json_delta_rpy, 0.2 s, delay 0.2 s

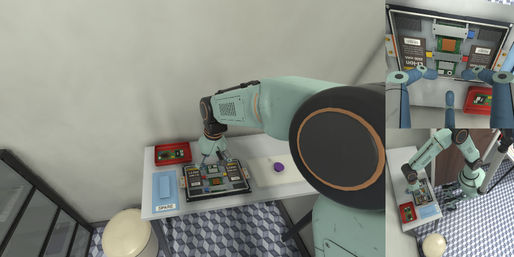R 467 183 847, 0 0 -100, 16 99 0, 48, tips 0 -32 133, 28 16 133, -27 16 132. Base. Camera 69 217 1390, 73 6 -68, 8 -100 0

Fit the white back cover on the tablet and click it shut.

{"arm": {"position": {"x": -2.1, "y": -1.6, "z": 3.2}, "rotation": {"roll": 0.0, "pitch": -0.1, "yaw": 4.9}}}
